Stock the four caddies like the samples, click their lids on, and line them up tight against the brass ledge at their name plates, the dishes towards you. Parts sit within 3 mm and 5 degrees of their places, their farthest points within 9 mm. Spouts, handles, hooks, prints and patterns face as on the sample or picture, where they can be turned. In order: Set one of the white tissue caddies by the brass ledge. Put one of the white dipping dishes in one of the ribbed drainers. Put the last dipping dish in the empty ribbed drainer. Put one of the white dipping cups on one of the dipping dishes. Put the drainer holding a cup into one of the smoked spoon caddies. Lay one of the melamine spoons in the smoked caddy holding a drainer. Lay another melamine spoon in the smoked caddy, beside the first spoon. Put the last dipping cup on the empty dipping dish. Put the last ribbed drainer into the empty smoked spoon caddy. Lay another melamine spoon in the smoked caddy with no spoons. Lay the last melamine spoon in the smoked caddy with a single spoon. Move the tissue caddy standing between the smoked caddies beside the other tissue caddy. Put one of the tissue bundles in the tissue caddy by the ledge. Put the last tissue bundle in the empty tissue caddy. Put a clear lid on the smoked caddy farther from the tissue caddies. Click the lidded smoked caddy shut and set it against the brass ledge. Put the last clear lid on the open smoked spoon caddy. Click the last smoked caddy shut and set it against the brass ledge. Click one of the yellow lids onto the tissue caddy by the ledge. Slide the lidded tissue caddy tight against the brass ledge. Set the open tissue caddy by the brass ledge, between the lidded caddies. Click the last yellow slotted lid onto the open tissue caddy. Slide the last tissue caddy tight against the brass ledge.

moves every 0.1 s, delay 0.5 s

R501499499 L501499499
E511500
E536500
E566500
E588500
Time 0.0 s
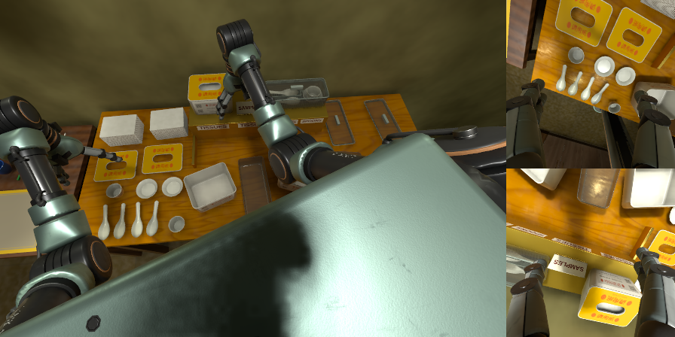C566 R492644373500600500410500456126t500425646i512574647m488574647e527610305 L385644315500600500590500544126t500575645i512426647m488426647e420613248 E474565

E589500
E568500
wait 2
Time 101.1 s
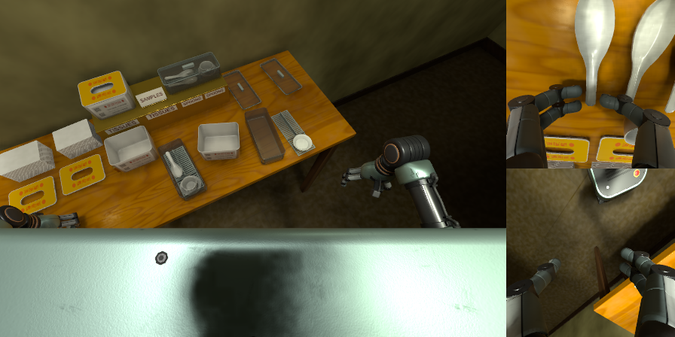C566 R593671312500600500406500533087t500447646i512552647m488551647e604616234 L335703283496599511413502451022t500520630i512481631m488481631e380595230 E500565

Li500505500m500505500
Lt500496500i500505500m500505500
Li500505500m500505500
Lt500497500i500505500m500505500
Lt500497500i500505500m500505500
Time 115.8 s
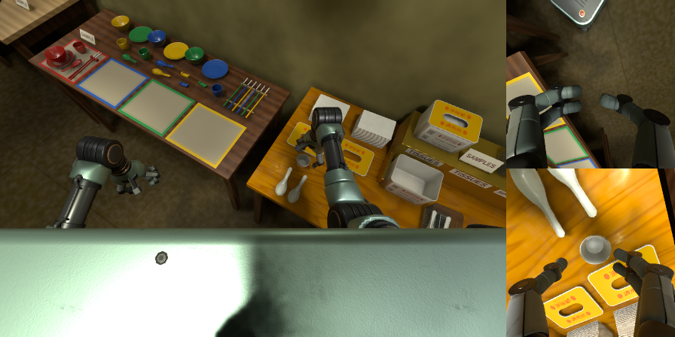C566 R556690350500600499451500587068t500457646i512541646m488542646e559621270 L413671312500600500417500445023t500521630i512481631m488481631e403616233 E500565

hold
R502499499
R503499499
hold
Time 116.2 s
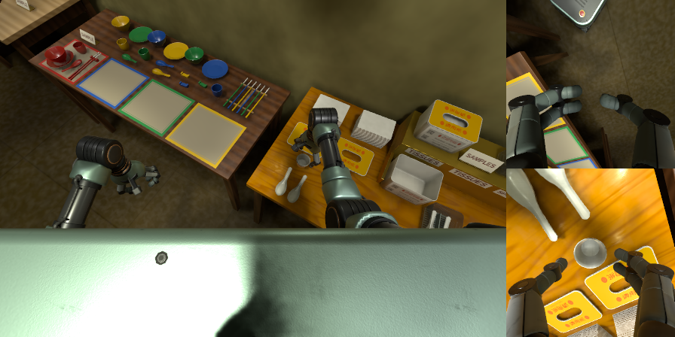C566 R555691351500600500452500588068t500457646i512542647m488542647e557620272 L413671312500600500417500445023t500521630i512481631m488481631e402616233 E500565

hold
hold
hold
hold
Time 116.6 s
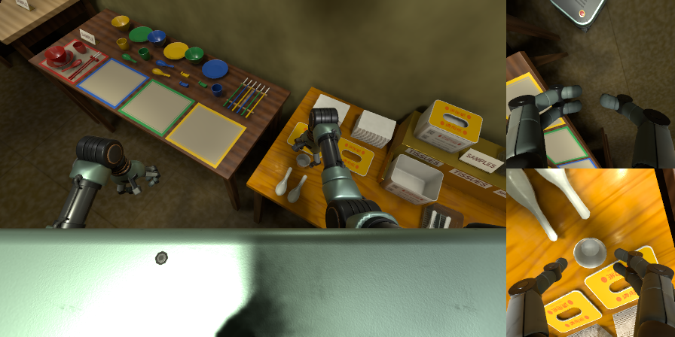C566 R555691351500600500452500588068t500457646i512542647m488542647e558620272 L413671312500600500417500445023t500521630i512481631m488481631e403616233 E500565

hold
R499508499500501500500
R497515498
R497518498
R499514499
R500508499
hold
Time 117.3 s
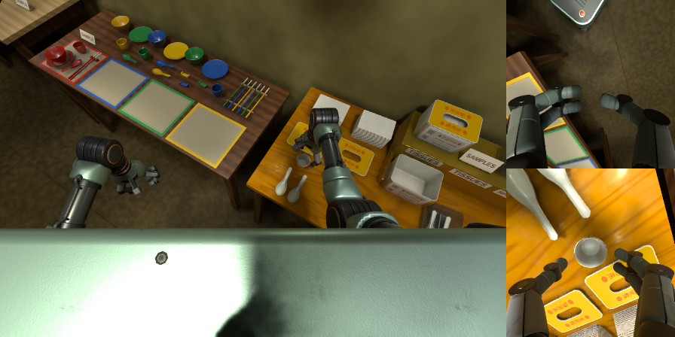C566 R556691351500600500452500588068t500457646i512542647m488542647e558620272 L413671312500600500417500445023t500521630i512481631m488481631e403616233 E500565

hold
R501499498t500504500i500496500m500496500
Rt500505500i500495500m500495500
Ri500495500m500495500
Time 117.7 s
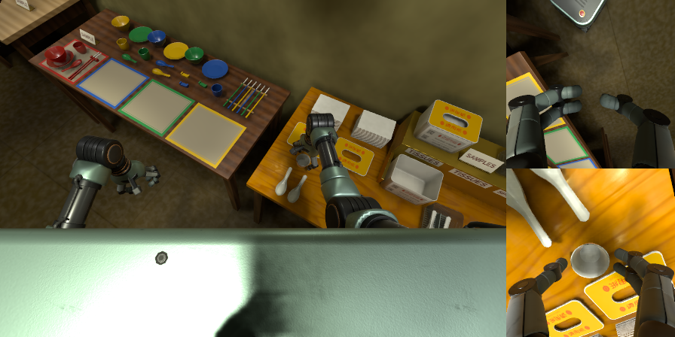C566 R555698351500600500453500588068t500457646i512542647m488542647e558619274 L413671312500600500417500445023t500521630i512481631m488481631e403616233 E500565

Rt500505500i500495500m500495500
Rt500505500i500495500m500495500
Rt500505500i500495500m500495500
Rt500505500i500495500m500495500
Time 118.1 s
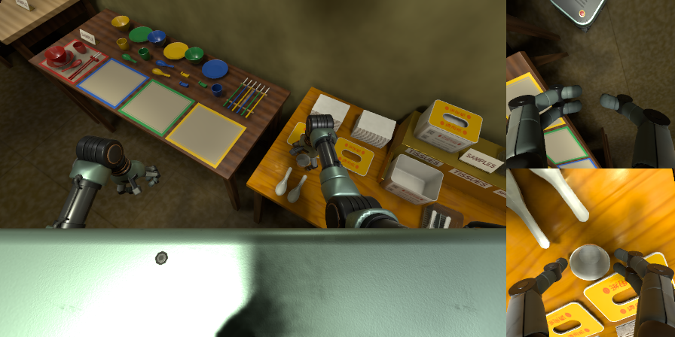C566 R555699351500600500453500588067t500457646i512542647m488541647e558619274 L413671312500600500417500445023t500521630i512481631m488481631e402616233 E500565

Rt500506500i500495500m500495500
Rt500501500i500495500m500499500
Rt500503499i500498499m500498499
hold
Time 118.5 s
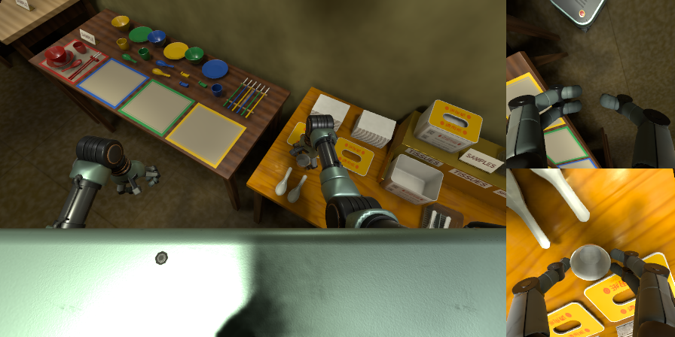C566 R555699350500600500453500588055t500463646i512536647m488536647e558619273 L413671312500600500417500445023t500521630i512481631m488481631e403616233 E500565

hold
Rm500498500
hold
hold
R500492499
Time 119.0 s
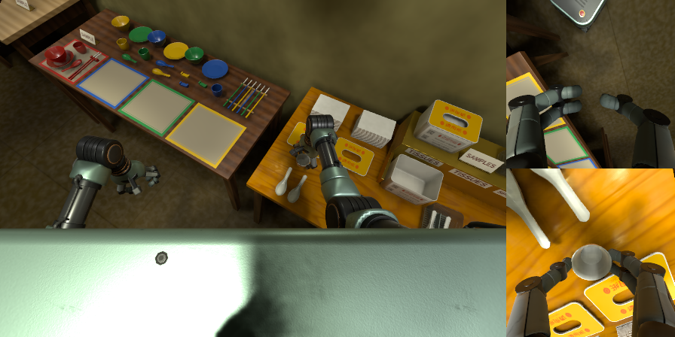C566 R555699350500600500453500588050t500466646i512532647m488533647e558619273 L413671312500600500417500445023t500521630i512481631m488481631e402616233 E500565

R501484499
R501472499
R501462499
R500454499
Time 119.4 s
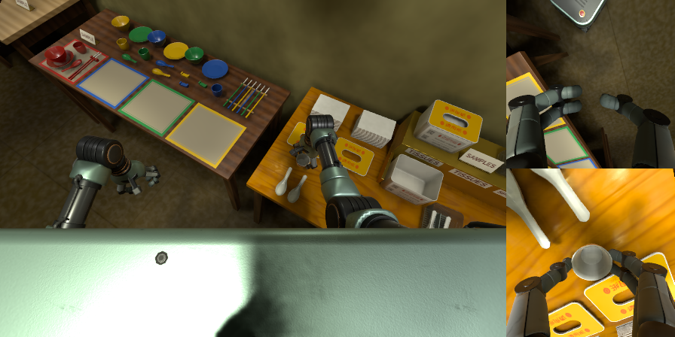C566 R555699350500600500453500588049t500466646i512533646m488533647e558619273 L413671312500600500417500445023t500521630i512481631m488481631e403616233 E500565

R500452499
R501461499
R501473499
R501486499
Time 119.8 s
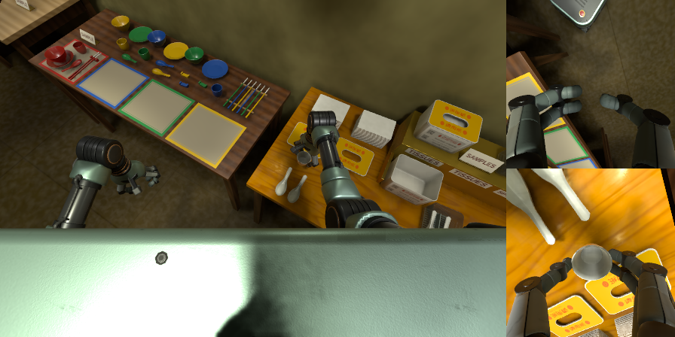C566 R555693350500600500453500588049t500466646i512533646m488533647e557620272 L413671312500600500417500445023t500521630i512481631m488481631e403616233 E500565

hold
hold
hold
B500498498
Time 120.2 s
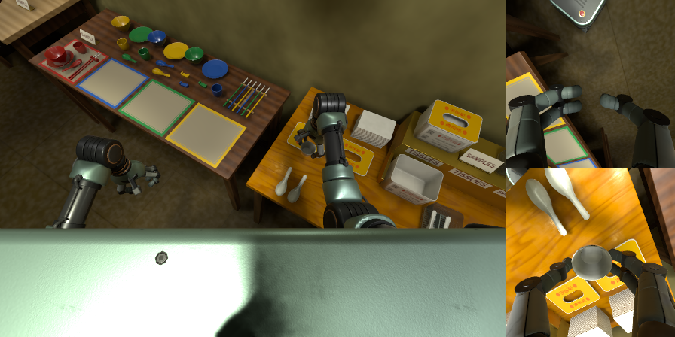C566 R555674351500600501452499588049t500466646i512533646m488533647e556620271 L413671312500600500417500445023t500521630i512481631m488481631e403616233 E500565

B499492494
B498483487
B497473480
B495465473
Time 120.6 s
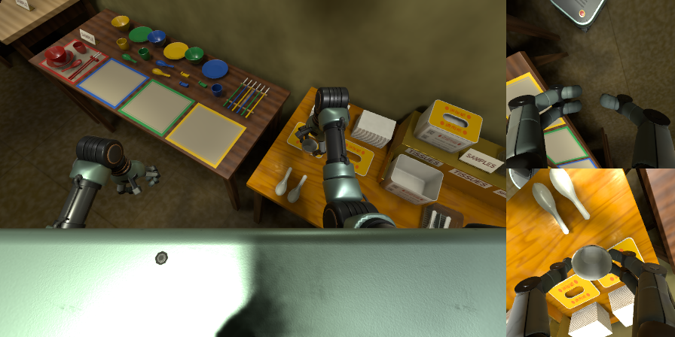C566 R555671350500600500452500588049t500466646i512533646m488533647e556620271 L413671312500600500417500445023t500521630i512481631m488481631e403616233 E500565

B494456467
B493449461
B492443456
B490440453
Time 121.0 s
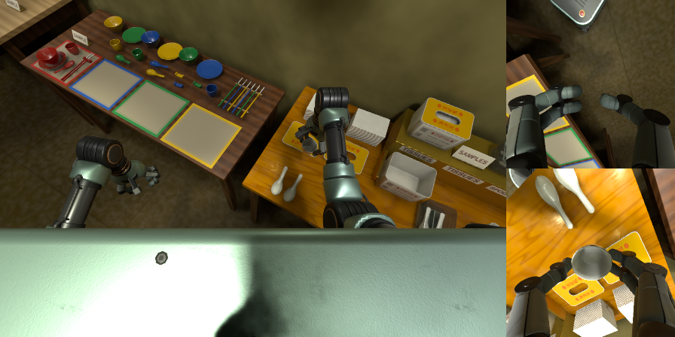C566 R556671350501600500453500588049t500467646i512533646m488533647e557620271 L414672312500600500416500445023t500521630i512481631m488481631e404616232 E500565

B489435449
B489434448
B489431446
B489431447
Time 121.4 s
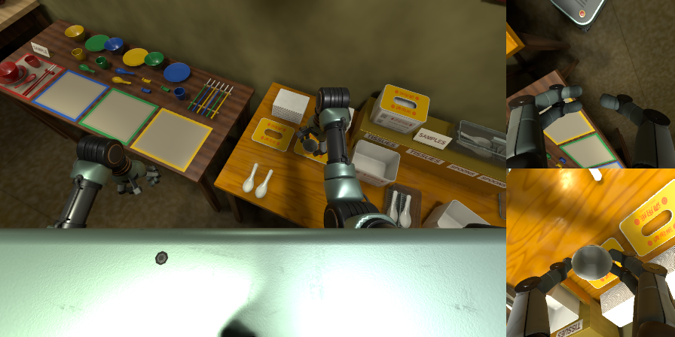C566 R555671350500600500453500588049t500467646i512533646m488533647e554620272 L414671312500600500417500445023t500521630i512481631m488481631e400616231 E500565

B489432447
B489432447
B490437451
B491440453
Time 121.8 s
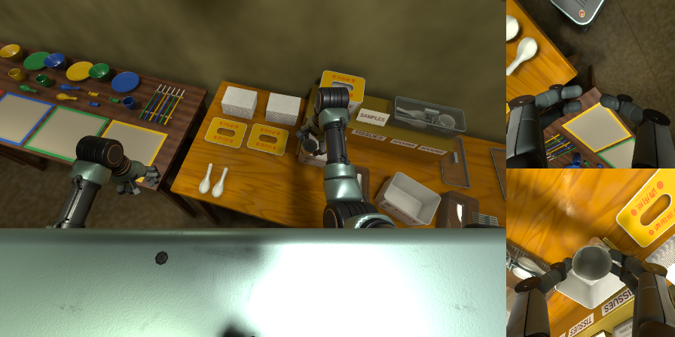C566 R555671350500600500453500588049t500467646i512533646m488533647e552620272 L413671312500600500417500445023t500521630i512481631m488481631e399616231 E500565

B492445457
B493452462
B494459468
B496468475
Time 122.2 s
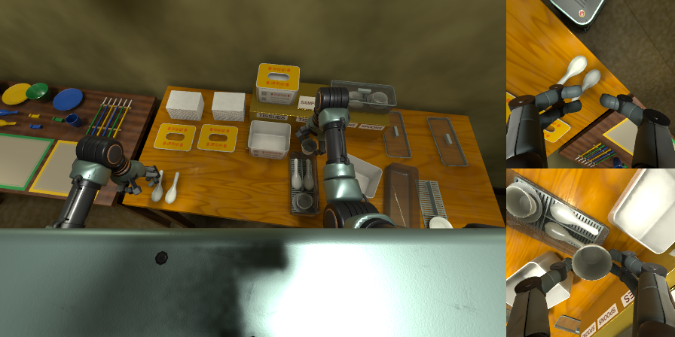C566 R554671350500600500453500588049t500467646i512533646m488533647e551620272 L413671312499600500417499445023t500521630i512481631m488481631e398616231 E500565

B497476481
B498486488
B499494495
hold
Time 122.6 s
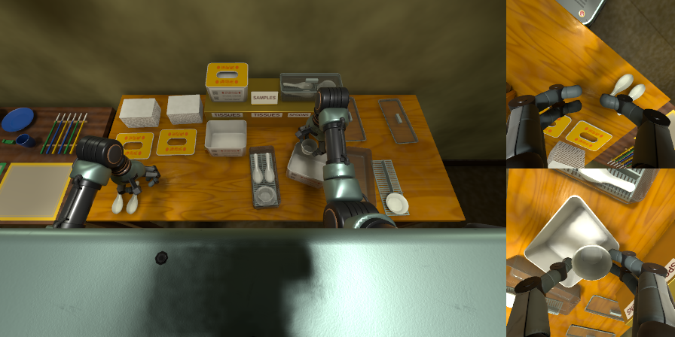C566 R554671350499600500453500588049t500467646i512533646m488533647e552620272 L412671312499600500417499445023t500521630i512481631m488481631e399616232 E500565

hold
hold
hold
hold
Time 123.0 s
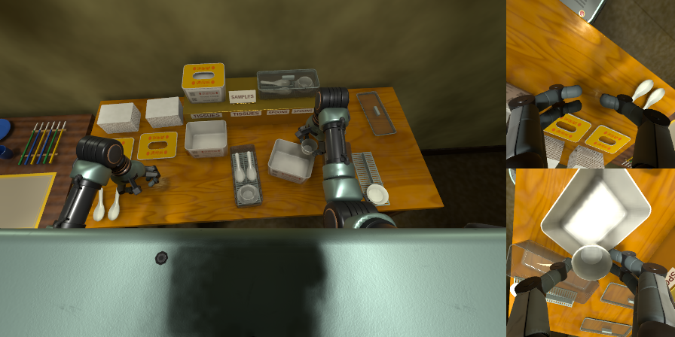C566 R554671351499600500453500588049t500467646i512533646m488533647e554620271 L412671312499600500417499445023t500521630i512481631m488481631e401616233 E500565

hold
hold
hold
hold
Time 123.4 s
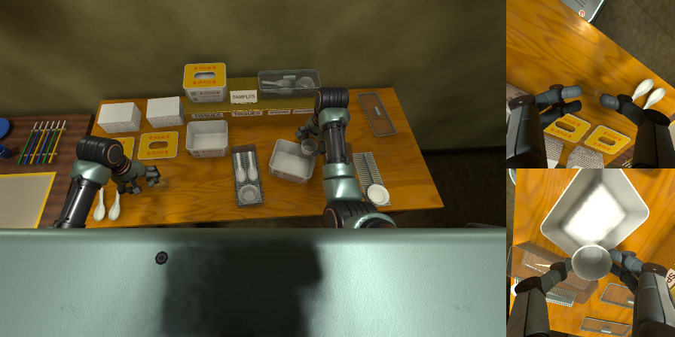C566 R555671351500600500453500588049t500467646i512533646m488533647e557620271 L413671312500600500417500445023t500521630i512481631m488481631e403616233 E500565

R509500495500498500500
R520501489500497500500
R533503482500494500500
R543504476500490500500
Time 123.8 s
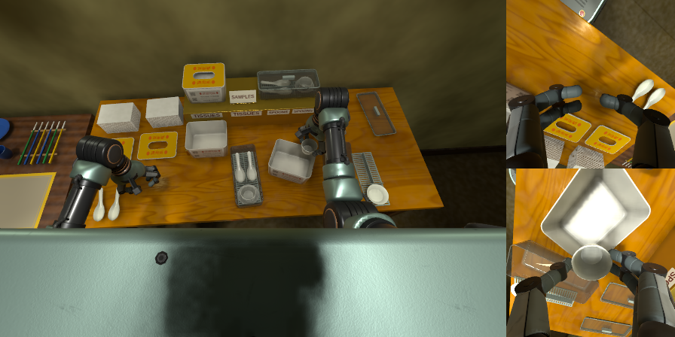C566 R554671351500600500453500588049t500467646i512533646m488533647e556620271 L413671312499600500417500445023t500521630i512481631m488481631e402616233 E500565

R550505473500487500500
R554505471500486500500
R555505471499484499500
R554505471499484499500
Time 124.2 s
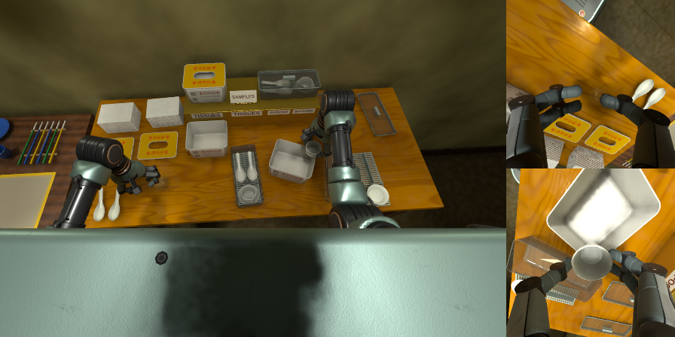C566 R560671348500600500450500586049t500467646i512533646m488533647e560621269 L413671312500600500417500445023t500521630i512481631m488481631e403616233 E500565

R555505471500483499500
R554505471500484500500
R553507471499485500500
R553510471499486500500
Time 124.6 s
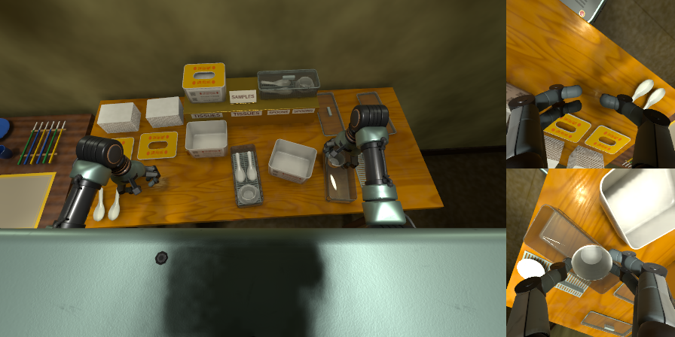C566 R581674337500600500434500575049t500467646i512533646m488533647e577623259 L413671312500600500417500445023t500521630i512481631m488481631e402616233 E500565

R546517475500489499500
R536523480500492499500
R522525487500495500500
R510522494500497500500
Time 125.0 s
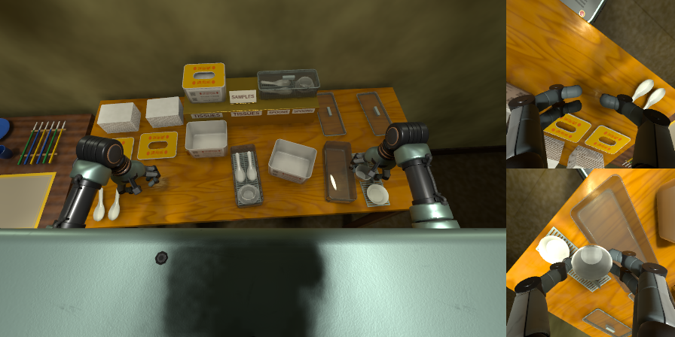C566 R604676325501600500418501557049t500467646i512533646m488533647e600617247 L413671312500600500417500445023t500521630i512481631m488481631e402616233 E500565

R503514497
hold
hold
hold
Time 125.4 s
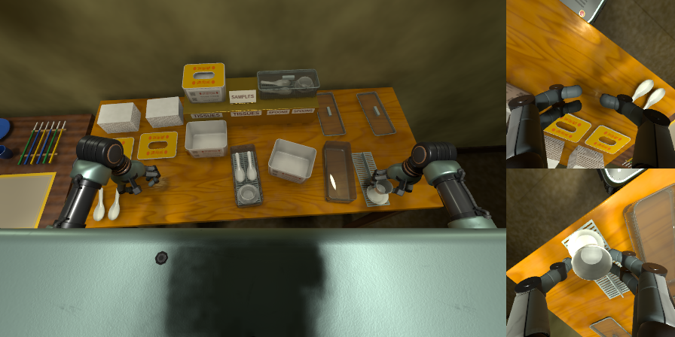C566 R622685315502600499410502544049t500466646i512533646m488533647e614608239 L413671312499600500417500445023t500521630i512481631m488481631e402616234 E500565

hold
hold
hold
hold
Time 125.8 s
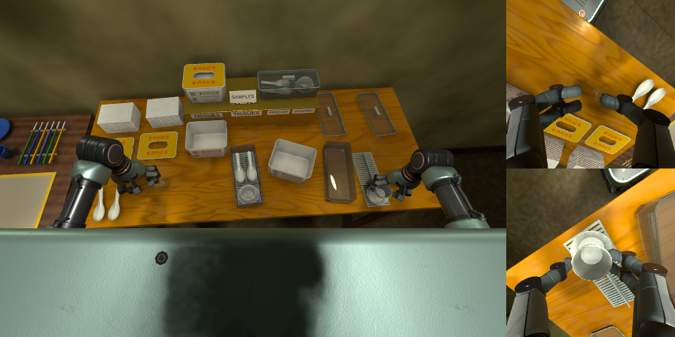C566 R624690314502600499409502542049t500467646i512533646m488533647e613610239 L413671312499600500417500445023t500521630i512481631m488481631e402616233 E500565

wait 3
R500507500502500501500
R501515500503501501500
R501516500
R500512500501500500500i500499500
R499507500t500501500m500499500
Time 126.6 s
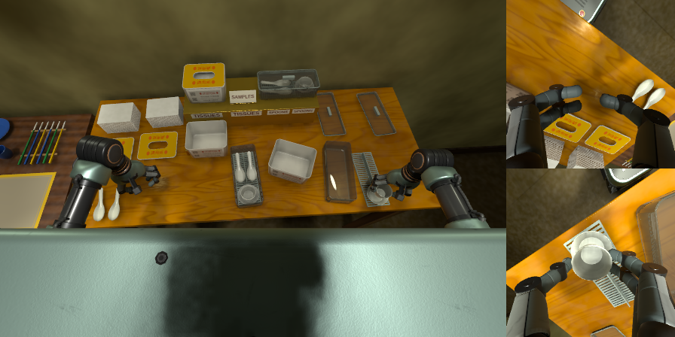C566 R624690314502600499409502542049t500467646i512533646m488533647e613610239 L413671312499600500417500445023t500521630i512481631m488481631e402616233 E500565

Rt500499500i500501500m500501500
R500499499t500498500i500502500m500502500
Rt500496500i500504500m500504500
Rt500495500i500505500m500505500
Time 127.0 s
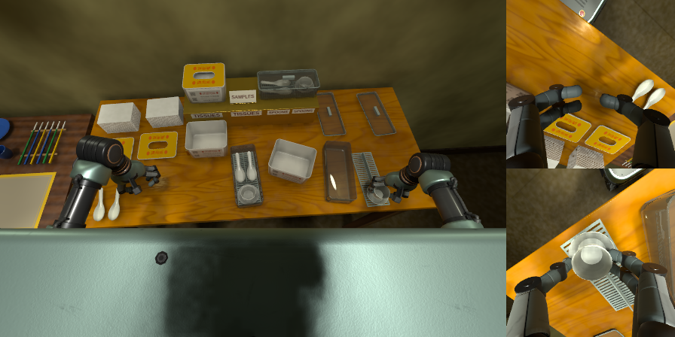C566 R624695315501600502410500543049t500467646i512533646m488533647e611611239 L413671312499600500417500445023t500521630i512481631m488481631e402616233 E500565

Rt500495500m500505500
Ri500503500
hold
hold
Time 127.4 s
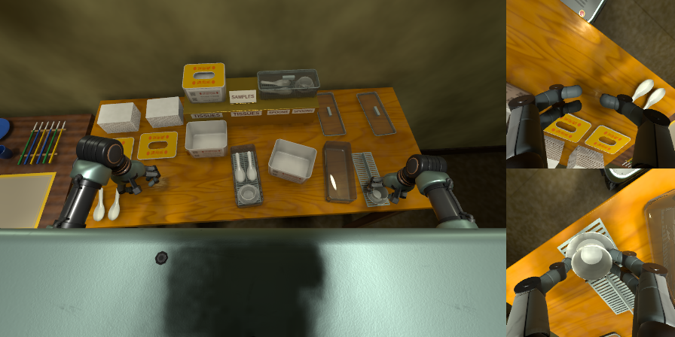C566 R624697315501600502410500543051t500465646i512534646m488534647e610612240 L413671312499600500417500445023t500521630i512481631m488481631e402616233 E500565

hold
hold
R500493499
R500486499t500504500i500496500m500496500
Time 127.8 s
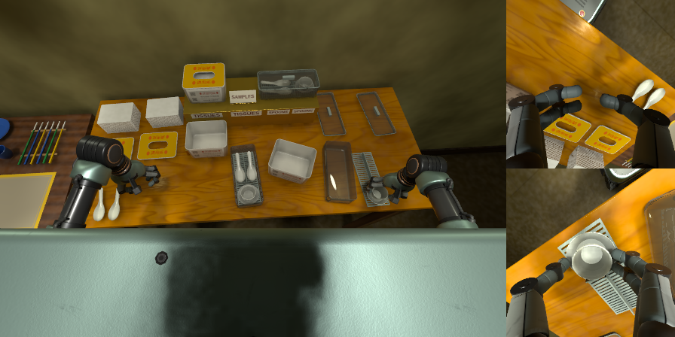C566 R624697315501600502410500543062t500460646i512539646m488539647e610612240 L413671312499600500417500445023t500521630i512481631m488481631e402616233 E500565

R500478499t500512500i500488500m500488500
R500475501500498501500t500512500m500488500
R499481507500493501500t500512500i500488500m500488500
R498490515499487500500t500512500i500488500m500488500
R497498523499480500500t500512500i500488500m500487500
R497503528499474500500t500503499i500498499m500498499
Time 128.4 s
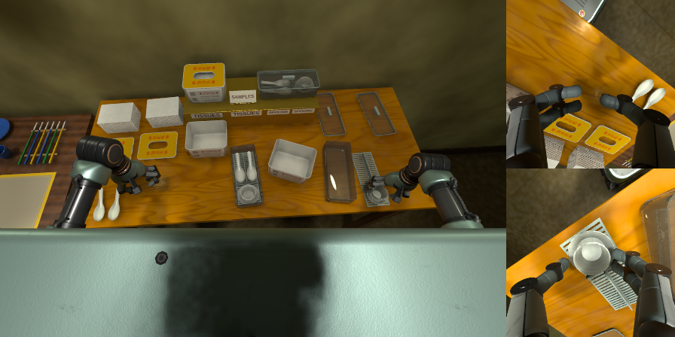C566 R624693315501600502410500543059t500461646i512537646m488538647e611611239 L413671312499600500417500445023t500521630i512481631m488481631e402616233 E500565

R497506526499474500500t500510497i500493498m500492498
R497508522500478500500t500502500i500499500m500498500
R498512514500485500500t500510497i500493498m500492498
R498515508500491500500t500514494i500489496m500488496
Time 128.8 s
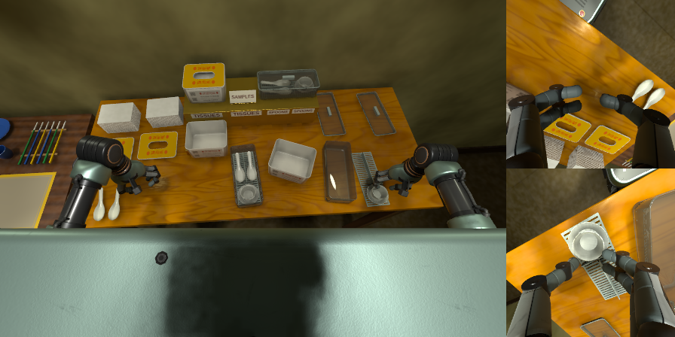C566 R624687320500600501405500530029t500477646i512523647m488523647e613609241 L413671312499600500417500445023t500521630i512481631m488481631e402616234 E500565

R499510502t500499501i500501501m500500501
Rt500502500i500498500m500498500
Rt500491504i500504503m500505503
R500499499m500503501
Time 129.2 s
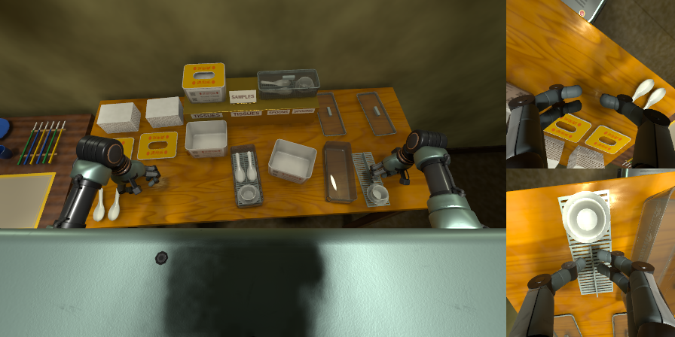C566 R623690330499600500400499496015t500484644i512517646m488516646e606613253 L413671312499600500417500445023t500521630i512481631m488481631e402616233 E500565

Rt500495502
hold
hold
hold
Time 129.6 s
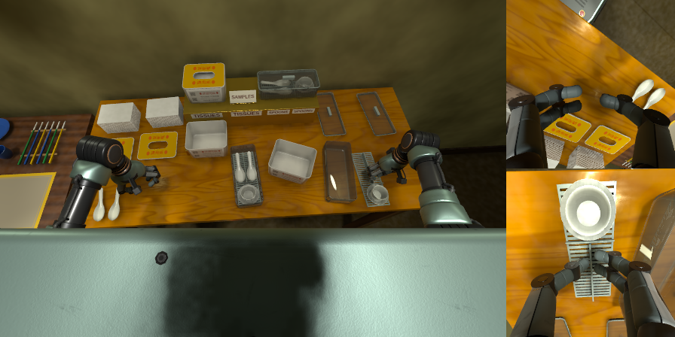C566 R622694331499600500400499491006t500489643i512513645m488512645e603614257 L413671312499600500417500445023t500521630i512481631m488481631e402616233 E500565

R500507499500499499500
R500515500t500504500i500496500m500496500
R499517500
R500514500t500505500i500495500m500495500
R500509499t500505500i500495500m500495500
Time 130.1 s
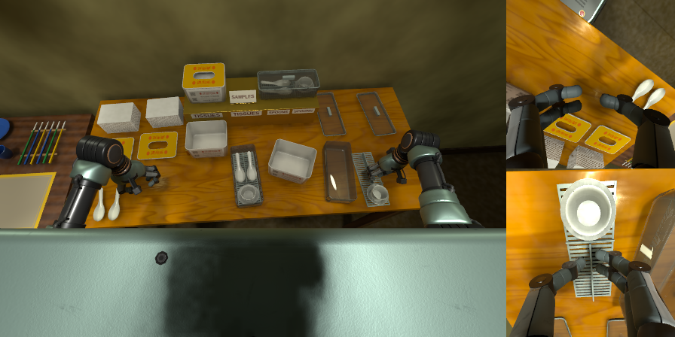C566 R623694332499600500400499491013t500484645i512515646m488515646e603614257 L413671312499600500417500445023t500521630i512481631m488481631e402616233 E500565

Rt500505500i500495500m500495500
Rt500505500i500495500m500495500
Rt500501500i500499500m500499500
Rt500508496i500494497m500494497
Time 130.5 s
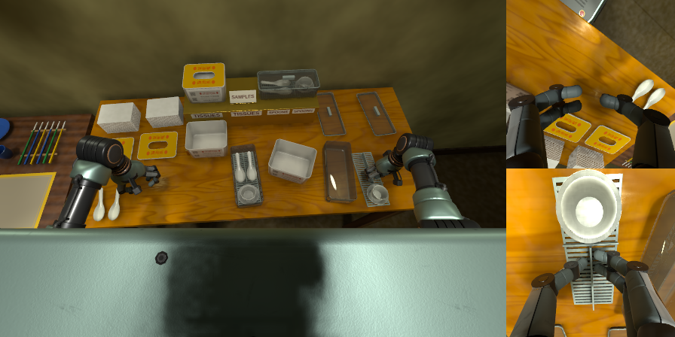C566 R623700332500600500401500490007t500487645i512512646m488512646e601614260 L413671312499600500417500445023t500521630i512481631m488481631e402616233 E500565

Rt500515492i500488494m500488494
Rt500520488i500484492m500484492
hold
R499497499t500519489i500484492
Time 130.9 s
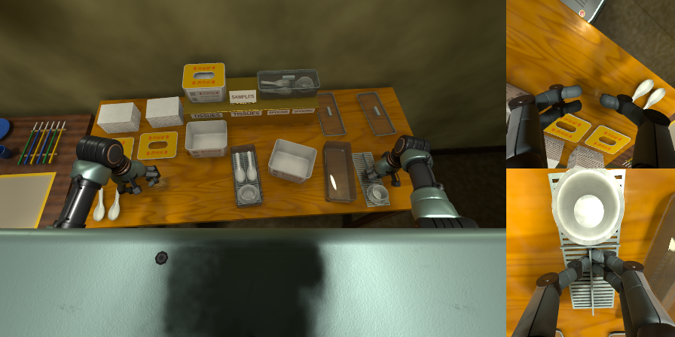C566 R623701332500600500401500490000t500491646i512508647m488508647e600614261 L413671312499600500417500445023t500521630i512481631m488481631e402616233 E500565

R499490499
R500482499
R499473499500501500500
R496466498500502500500
R491463498500502500500
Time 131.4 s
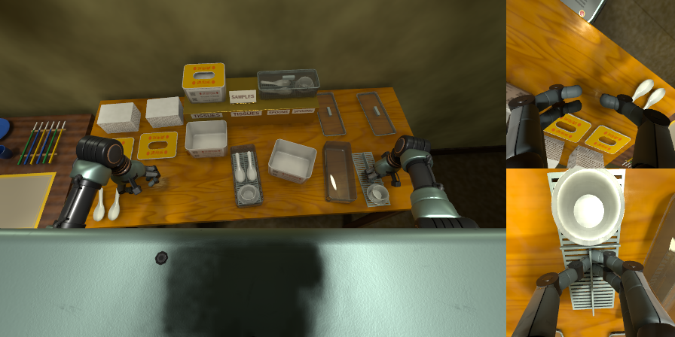C566 R623701332500600500401500490000t500493645i512507646m488507646e600614261 L413671312499600500417500445023t500521630i512481631m488481631e402616233 E500565

R486466498500502501500
R478475498500504500500
R470485497500505500500
R463492497500506501500
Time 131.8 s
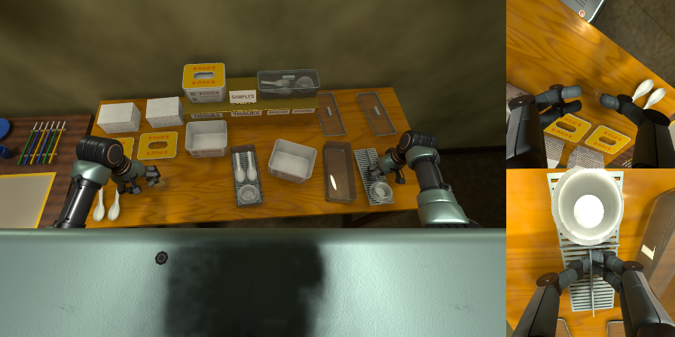C566 R622693332500600500400500491000t500493645i512507646m488507646e602614258 L413671312499600500417500445023t500521630i512481631m488481631e402616233 E500565

R462495497500506501500
R462497497500506500500
R463498496499505500500
R471502497499504500500
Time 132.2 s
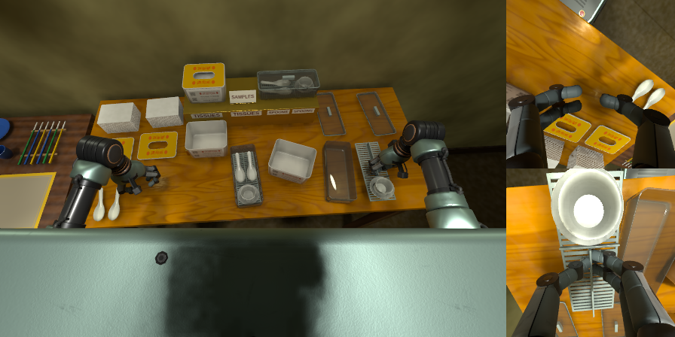C566 R615680331501600500400501496000t500493645i512507646m488507646e605613253 L413671312499600500417500445023t500521630i512481631m488481631e402616233 E500565

R480505498
R491504499500501501500
hold
R501499499
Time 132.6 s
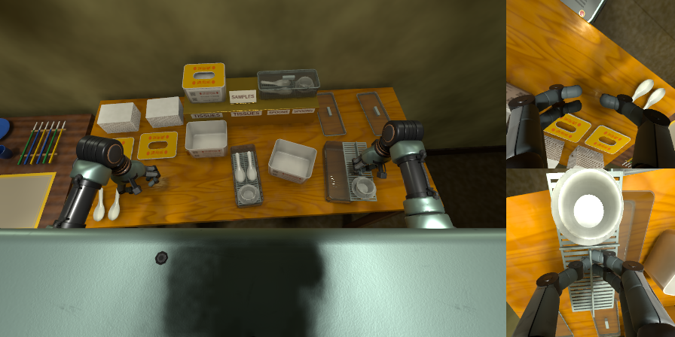C566 R599679330500600501400500504000t500493645i512507646m488507646e597618250 L413671312499600500417500445023t500521630i512481631m488481631e402616233 E500565

hold
hold
hold
hold
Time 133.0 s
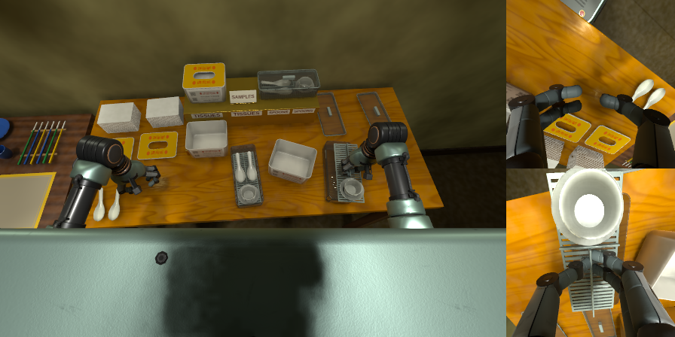C566 R592681330500600500400500507000t500493645i512507646m488507646e590622250 L413671312500600500417500445023t500521630i512481631m488481631e403616233 E500565

hold
R496502506500500499500
R493505512
R491510513
R493514511
